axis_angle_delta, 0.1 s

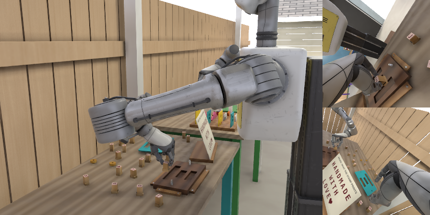R 298 -553 293, 18 10 -98, 85 48 21, 25, tips 14 22 134, 17 79 135, 7 47 80, -11 44 72. L 392 -37 88, -9 -42 -90, 98 -21 0, 7, tips 16 -34 134, 17 -65 136, 7 -49 67, -11 -47 60. Base. Camera 145 1054 543, 23 -95 -21, -97 -23 -1

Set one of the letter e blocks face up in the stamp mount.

right position: 0.0 0.0 0.0; gripper: 2.4; thumb: 0.1 0.0 0.0; index: 0.0 0.0 0.0; middle: 0.0 0.1 0.0; ring: 0.0 0.0 0.0
left position: 0.1 -0.2 0.0; rotation: 0.15 0.80 0.58 2.1; gripper: 0.0; thumb: 0.1 -1.1 -0.3; index: 0.2 1.2 -0.3; middle: 0.0 0.0 0.0; ring: 0.0 0.0 0.0
